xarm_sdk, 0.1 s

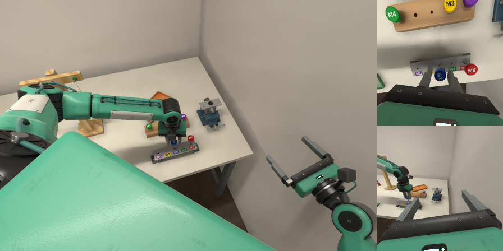R 505 -70 341, 60 78 -16, 79 -57 23, 110. L 481 324 100, 1 1 -100, 49 -87 0, 39. Camera 117 38 853, 51 29 -81, 50 -86 0
right.set_servo_cartesian([505.1, -70.0, 341.0, 124.6, -74.1, 108.7])
right.set_gripper_position(850)
left.set_servo_cartesian([480.9, 324.4, 100.5, -179.9, -0.4, 29.4])
left.set_gripper_position(300)

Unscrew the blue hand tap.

right.set_servo_cartesian([505.0, -70.2, 340.6, 124.4, -74.1, 108.9])
left.set_servo_cartesian([480.6, 324.1, 100.0, -179.9, -0.3, 3.0])
